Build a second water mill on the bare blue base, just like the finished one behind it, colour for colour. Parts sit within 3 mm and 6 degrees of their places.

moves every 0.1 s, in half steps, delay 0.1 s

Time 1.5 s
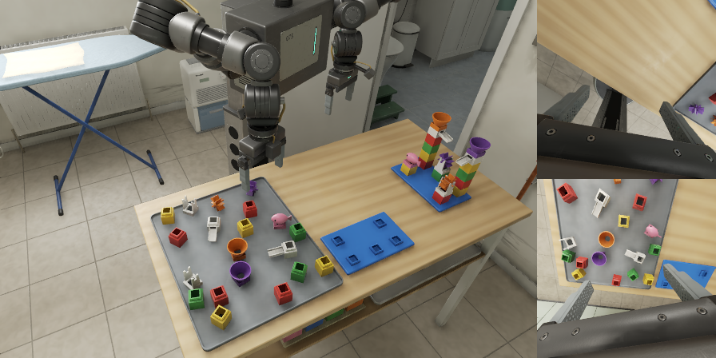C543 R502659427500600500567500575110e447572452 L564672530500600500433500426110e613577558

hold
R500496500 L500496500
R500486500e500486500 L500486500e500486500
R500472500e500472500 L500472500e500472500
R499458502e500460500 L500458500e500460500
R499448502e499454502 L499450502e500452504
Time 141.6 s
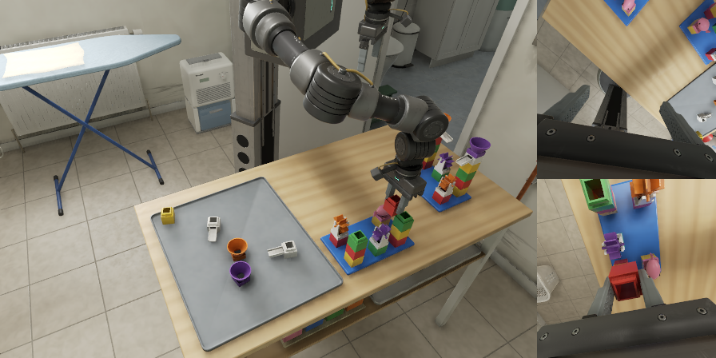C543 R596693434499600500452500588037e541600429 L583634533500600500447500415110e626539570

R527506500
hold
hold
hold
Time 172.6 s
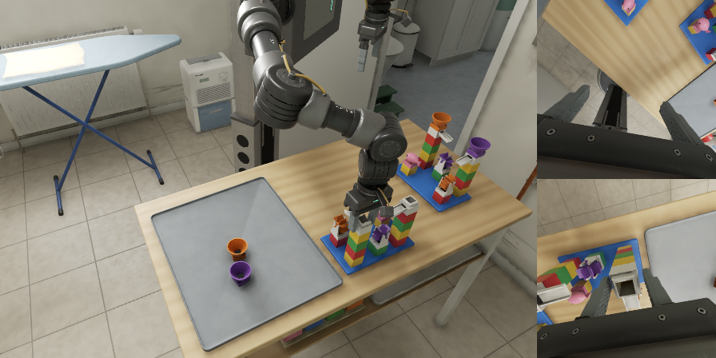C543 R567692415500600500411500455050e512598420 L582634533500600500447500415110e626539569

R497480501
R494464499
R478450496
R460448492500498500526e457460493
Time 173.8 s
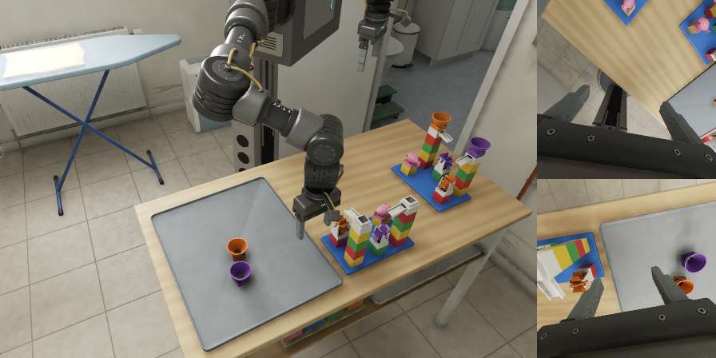C543 R532691409500600500415500447076e480594420 L582634533500600500447500415110e626539569

R390562480500490500500
R392562481500490500500
R392562479498492499500
R394562480498494499500
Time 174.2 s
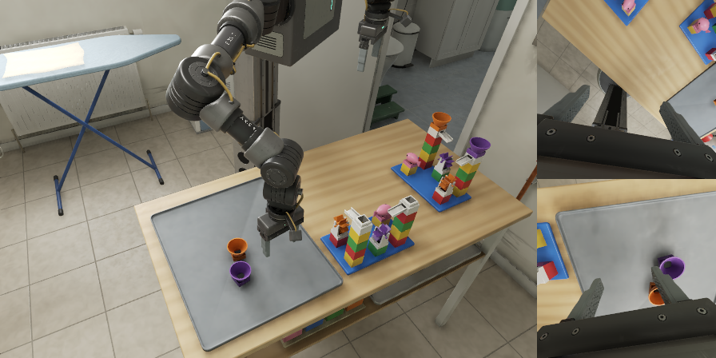C543 R513702406500600501418500443076e467596424 L582634534500600500447500415110e626539569

R402558482500494500500
R414554485499494502500
R439546488
R463536493
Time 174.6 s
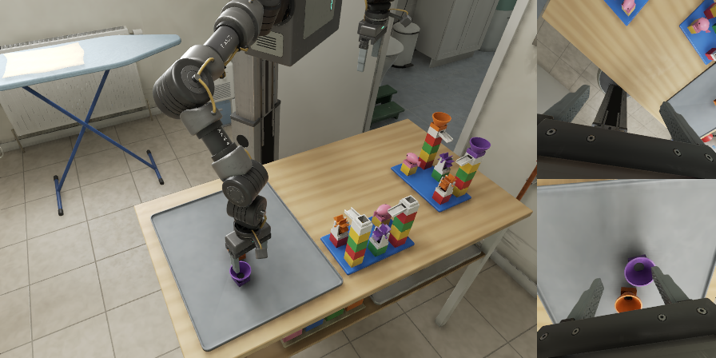C543 R491716401500600500421500438076e461598426 L582634533500600500447500415110e626539569

R486520498
hold
hold
hold
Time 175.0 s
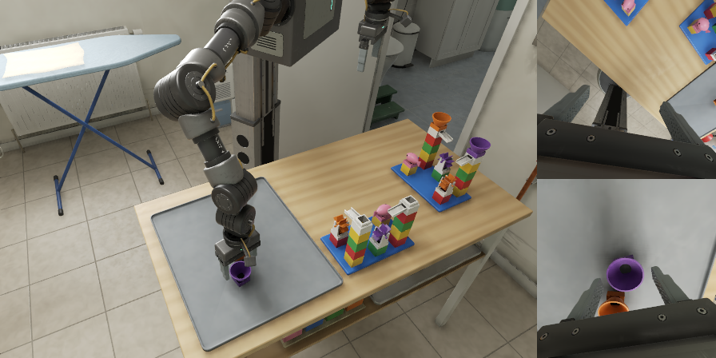C543 R486721400500600500422500438076e461600426 L582634533500600500447500415110e626539569

hold
R502514501
R502528501
R502534501
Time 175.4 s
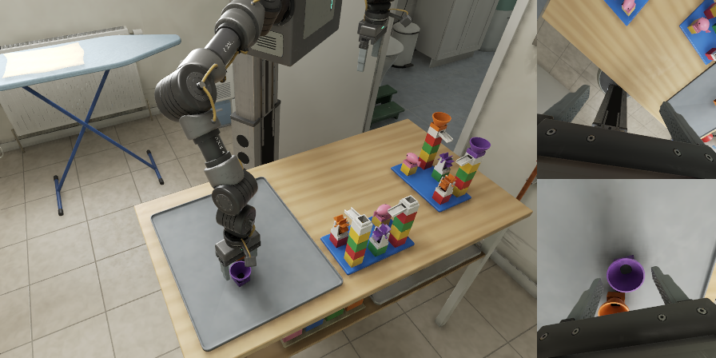C543 R486722401500600500422500438076e462600426 L582634534500600500447500415110e626539569

R500526500
R502516501
hold
hold
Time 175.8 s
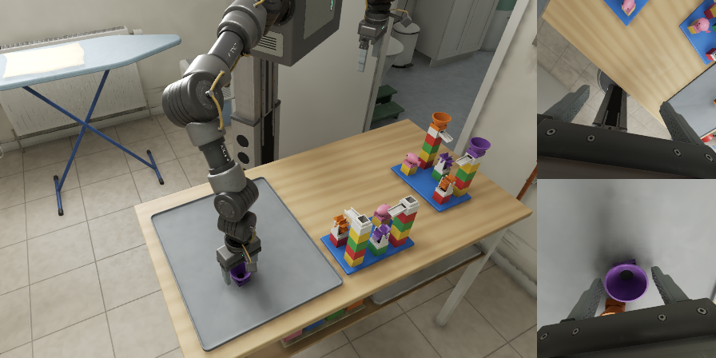C543 R487727400500600500421500438076e465604425 L582634533500600500447500415110e626539569

R499500502501500498475
hold
hold
hold
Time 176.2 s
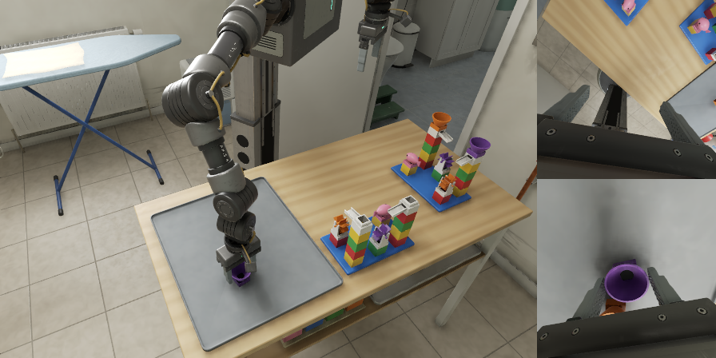C543 R487727401500600500421501438059e465604425 L582634533500600500447500415110e626539569

hold
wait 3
R502480501
R505460503
R518440504
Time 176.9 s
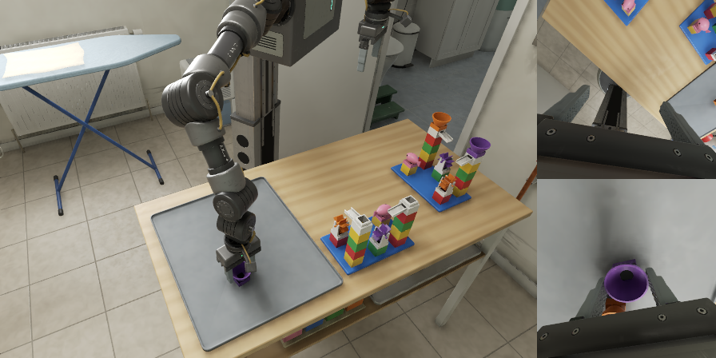C543 R487726401500600500421500438059e465603425 L582634533500600500447500415110e626539569

R536430508500502500500
R565424512500504500500
R588428516499504502500
R602430518499506502500
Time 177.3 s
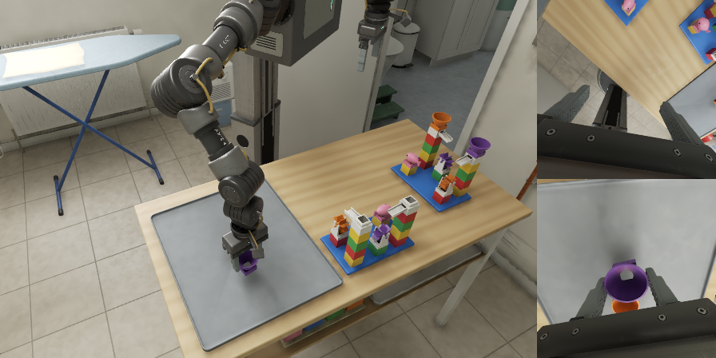C543 R493713402501600500421500439059e460597426 L582634534500600500447500415110e626539569

R604432519502508501500e540486482
R604434519502508501500
R606434520500508500500
R605436522500508500500
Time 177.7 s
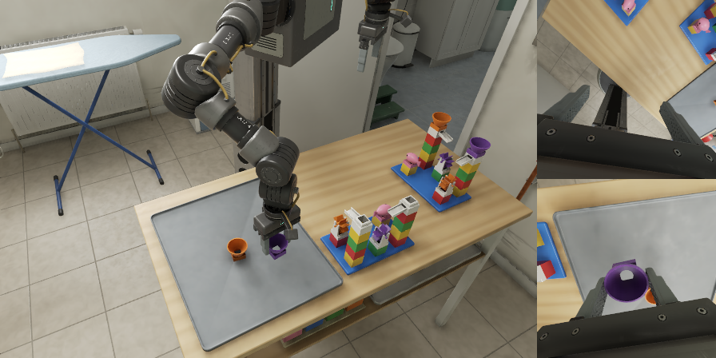C543 R514699406500600500418500443059e467595423 L583635533500600500447500415110e626539569

R608438521500510500500
R609438522502510501500
R611440523500508500500
R611440523500508500500
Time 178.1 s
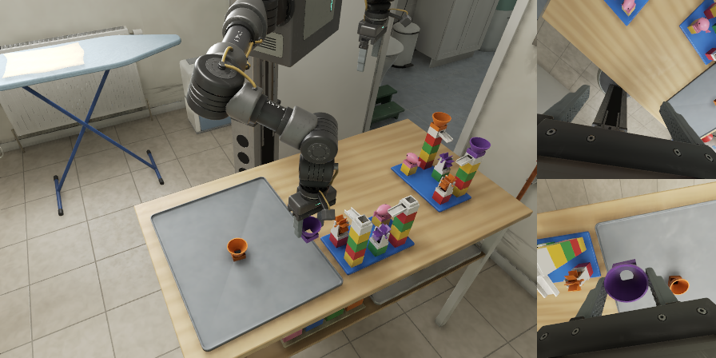C543 R534687410500600500414500448059e481592420 L582634533500600500447500415110e626539569

R609444522500508500500e599462492 Le498500499
R606454520500506500500e605450500
R596466518500506500500e596458504
R573484515
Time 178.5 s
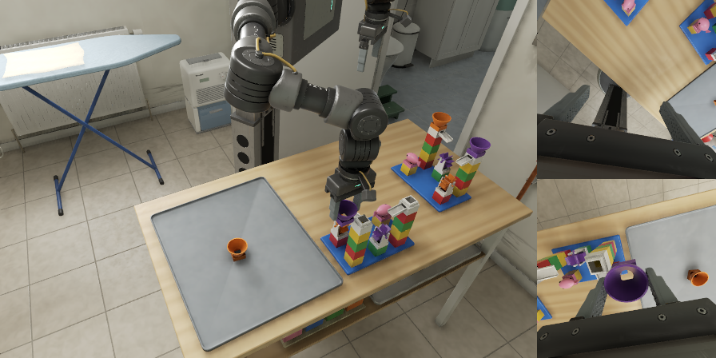C543 R556676414500600500412500453059e500586418 L582634533500600500447500415110e626539569

R550498511
R524504505
hold
hold
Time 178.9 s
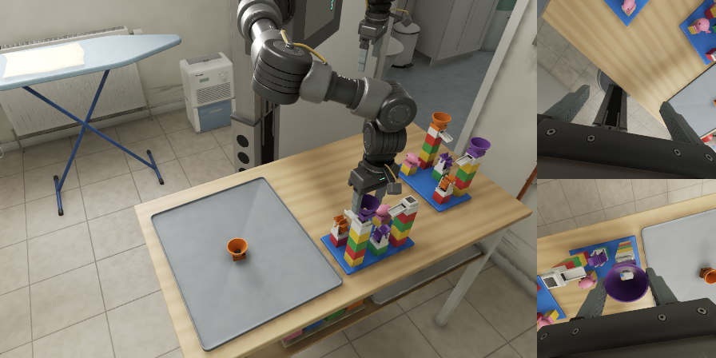C543 R567674416500600500411500454059e511584419 L583635534500600500447500415110e626539569

hold
hold
R502514501500502500500
R501528498
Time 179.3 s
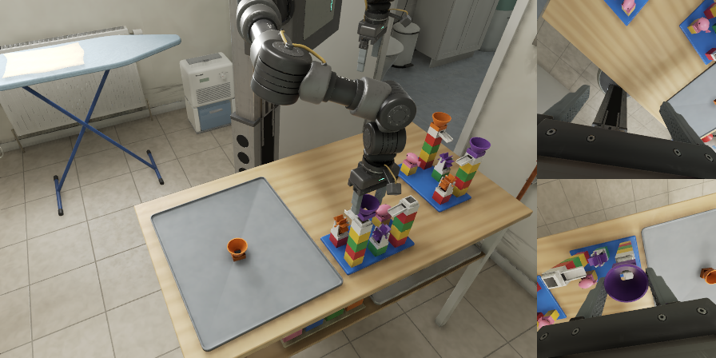C543 R567674416500600500411500454059e511584419 L582634533500600500447500415110e626539569

R499532497
R498526499
R500520500
R499518502
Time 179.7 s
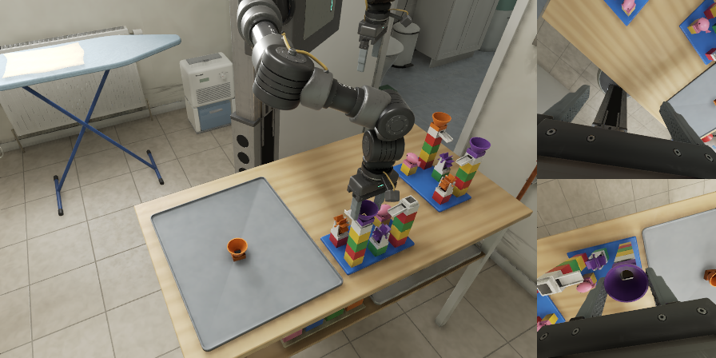C543 R567680415500600500411500455059e512587419 L583634533500600500447500415110e626539569

R499512502
hold
hold
hold
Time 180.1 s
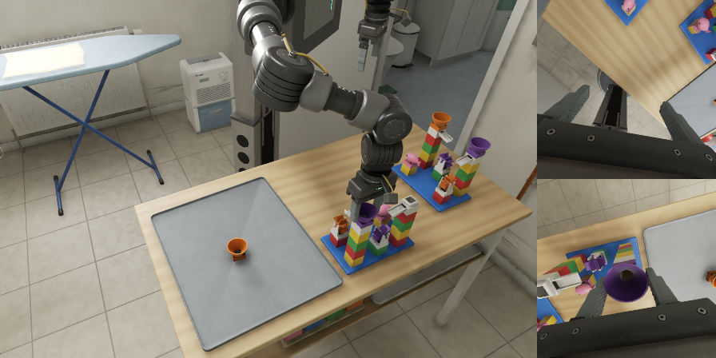C543 R567682416500600500411500455059e512588419 L582634534500600500447500415110e626539569

R500502500
R500498500499500502513
hold
hold
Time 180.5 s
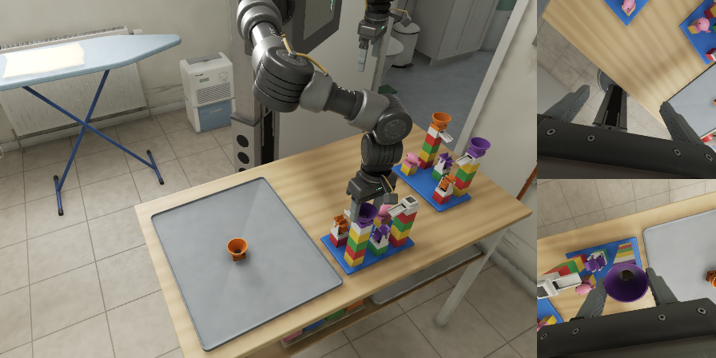C543 R567682416500600500411500455059e512588419 L582635534500600500447500415110e626539569

hold
R500496500
R497478501
R493460501
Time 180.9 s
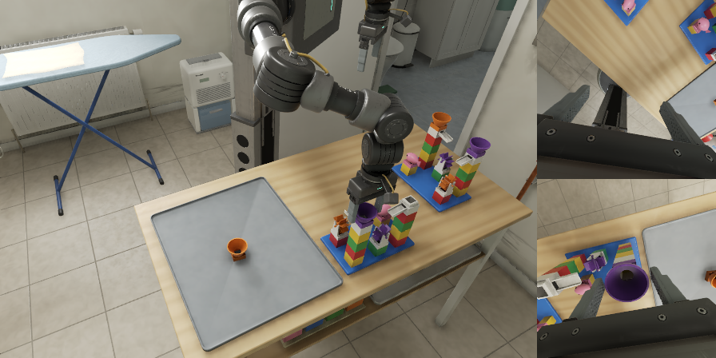C543 R567681416500600500411500455072e512588419 L582634534500600500447500415110e626539569

R477452502e470468497
R456458503500502500504e455464496
R422474505e420472495
R395494507502504501500
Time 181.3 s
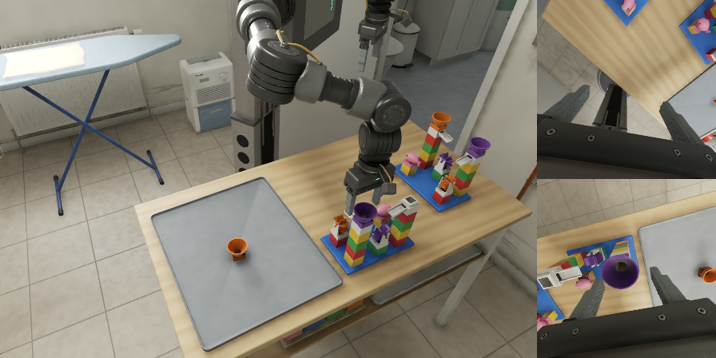C543 R563674416500600499411500455072e507582419 L583634533500600500447500415110e626539569

R378524508502504501500
R378546508500506500500
R383566508500506500500
R387574508500506500500
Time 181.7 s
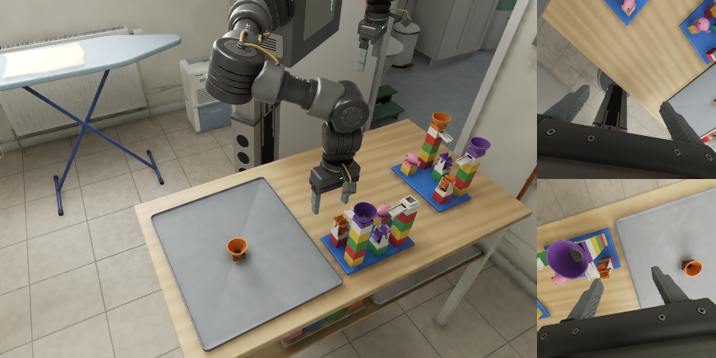C543 R541677417500600500409500458076e486584419 L582634534500600500447500415110e626539570

R389578509500506500500
R389578509500506500500
R390576507
R387578508500504500500
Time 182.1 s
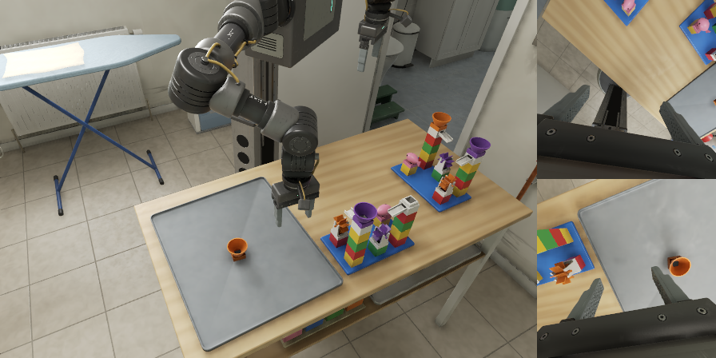C543 R522690419500600500408500461076e467591423 L583634533500600500447500415110e626539570

R387578508500506500500
R390576507
R400572505500504500500
R411568506
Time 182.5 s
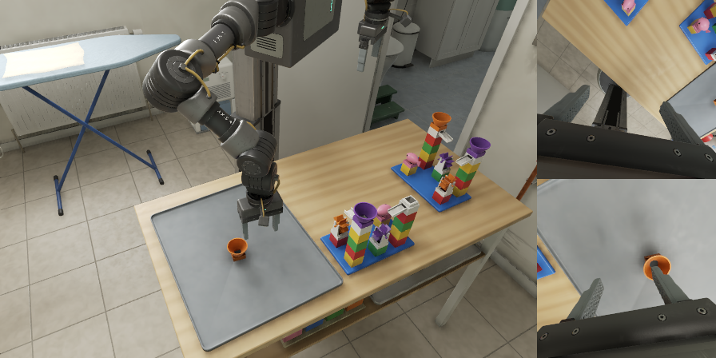C543 R497707420500600500406500465076e455594429 L582634533500600500447500415110e626539570

R436556504498502499500
R458542504
R481524502
hold
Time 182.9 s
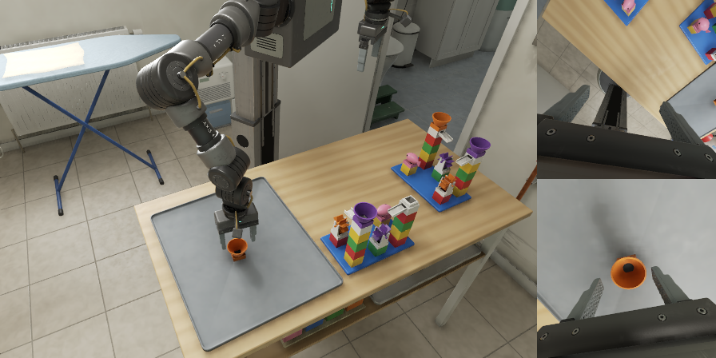C543 R483719421500600500406500466076e453596430 L582634533500600500447500415110e626539570

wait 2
R502498501
hold
R502498501
R502498501
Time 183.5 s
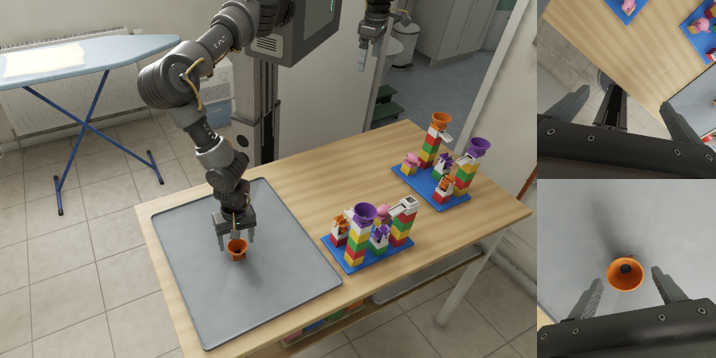C543 R483720421500600500406500466076e453596430 L582634533500600500447500415110e626539570

hold
hold
R502514501
R504530500
R504536500
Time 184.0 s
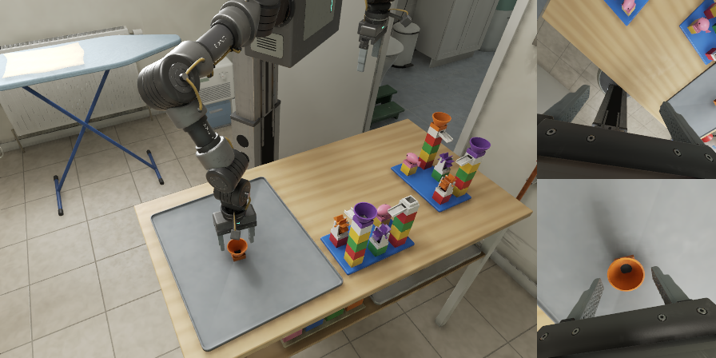C543 R483721421500600500406500466076e454596429 L582634534500600500447500415110e626539570

R500530500
R499516502
hold
hold
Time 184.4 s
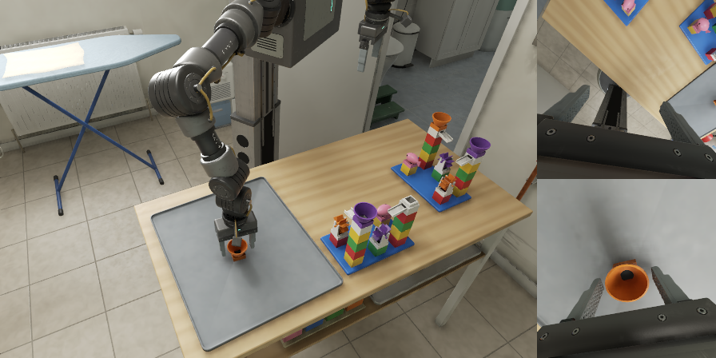C543 R483727421500600500406500466076e459599427 L583635533500600500447500415110e626539570

R499500502500500500475e496504503
R500500500e494504504
Re494504504
hold
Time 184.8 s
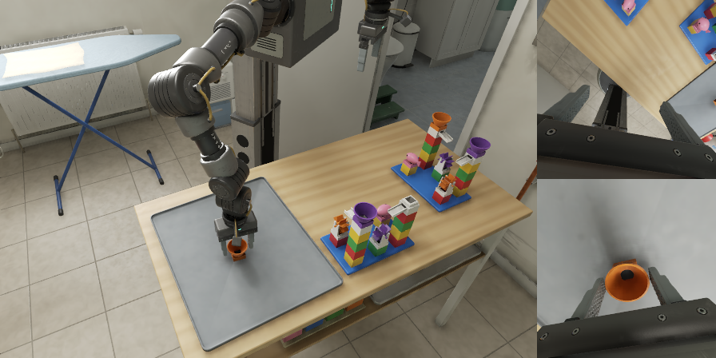C543 R483727421500600500406500466060e458600427 L582634534500600500447500415110e626539570

hold
hold
hold
R505480503
R512458508
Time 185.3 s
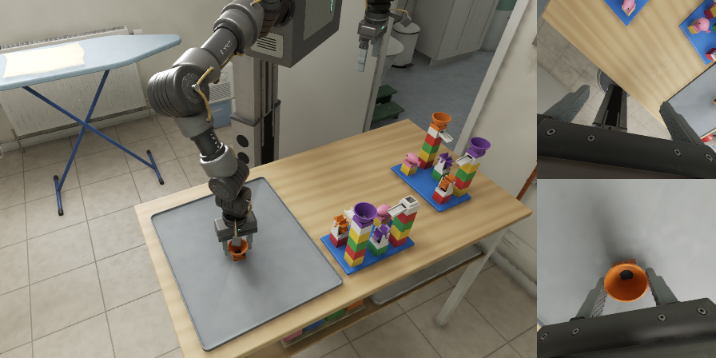C543 R483727421500600500406500466059e458600428 L582634534500600500447500415110e626539570

R532442517
R556436531502498501500
R582434542
R601436549
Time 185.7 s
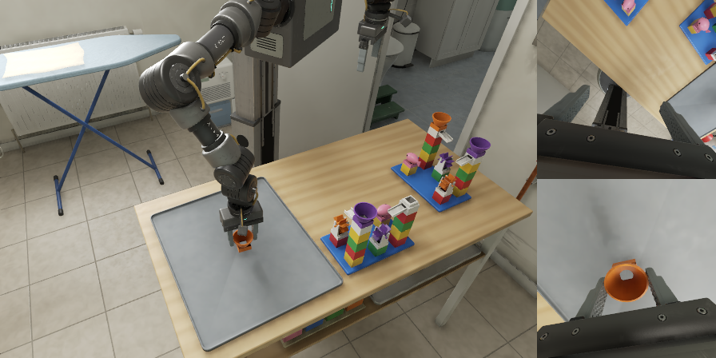C543 R487719423500600500406500466059e454596429 L582634533500600500447500415110e626539570

R612438550500496500500
R616440545
R618442541502496501500
R619444538502496501500
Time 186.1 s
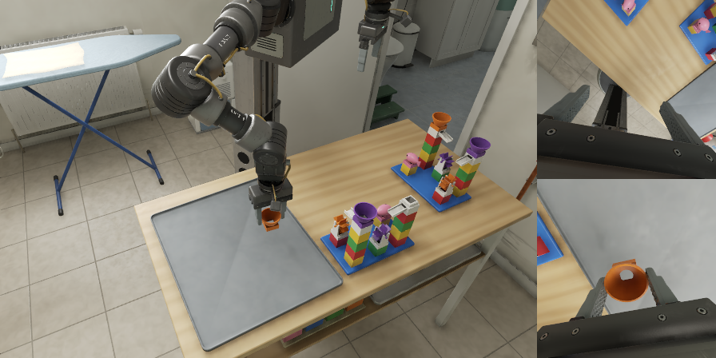C543 R510704434500600500407500464059e462597425 L583634533500600500447500415110e626539570

R622446532500496500500
R623448526500496500500e625490476
R626448521500496500500e629482482
R627448513500496500500
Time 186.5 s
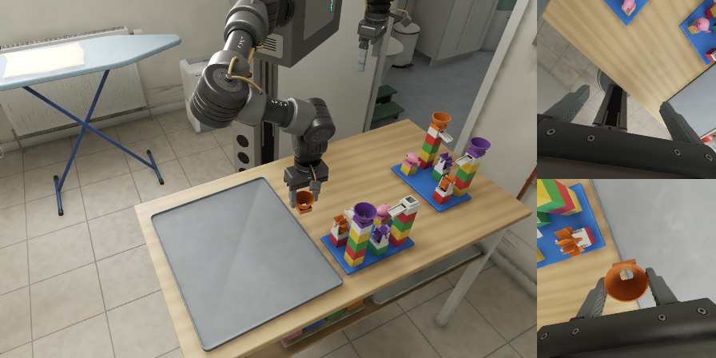C543 R533694440500600500408500461059e483598420 L582634533500600500447500415110e626539570

R627450508500496500500e623476499
R625452503500496500500e624456506
R628456497500496500500e622450514
R629460491500496500500e616456523
